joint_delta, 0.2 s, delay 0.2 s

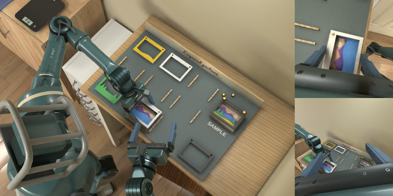R joints 67 29 -26 136 -112 78 10, 376 -17 1288, 51 82 -26, 84 -42 34, 110. L joints 84 69 -93 132 -101 56 5, 382 172 967, 25 -40 -88, -86 -52 0, 89. Torso joints 423. Base. Camera 286 -383 2379, 8 39 -92, 94 -32 -5

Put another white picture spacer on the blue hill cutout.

L478497489493474481501496
